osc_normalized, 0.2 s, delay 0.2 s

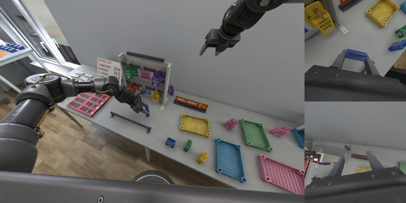R 660 -248 469, 58 0 -82, 0 -100 0, 66. L 542 71 128, 16 -55 -82, -96 -28 0, 53. Base. Camera 128 5 691, 65 4 -76, 6 -100 0

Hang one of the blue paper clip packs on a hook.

[0.000, 0.000, 0.000, 0.000, 0.000, 0.000, -0.20, 0.154, 0.120, -0.004, -0.002, 0.003, 0.371, 0.07, 0.000, 0.000, 0.000]
